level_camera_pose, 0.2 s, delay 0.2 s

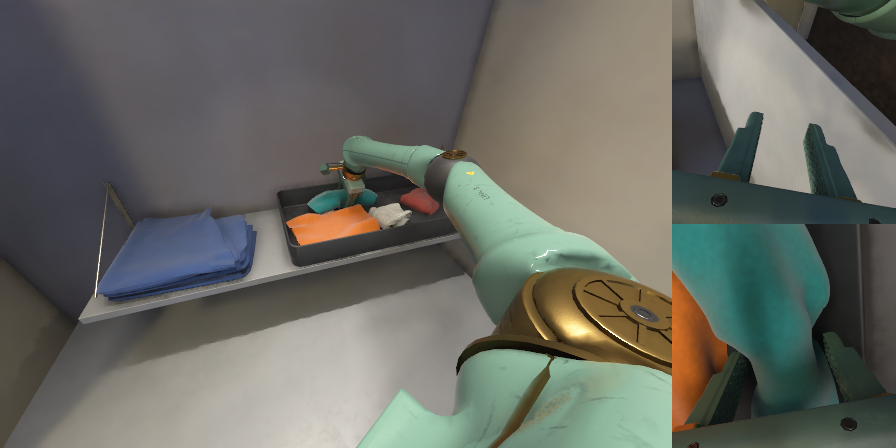R 30 406 728, -16 90 41, -30 -44 85, 66. L -325 620 -93, 63 51 58, -51 84 -18, 36. Base. Head -43 35. Camera 703, 0 58 81, 100 0 0
R507601432484590541470456585066 L419655227563551558449584482036 B500500500 E500500

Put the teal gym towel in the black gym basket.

R508597431484590541470456585080 E501500
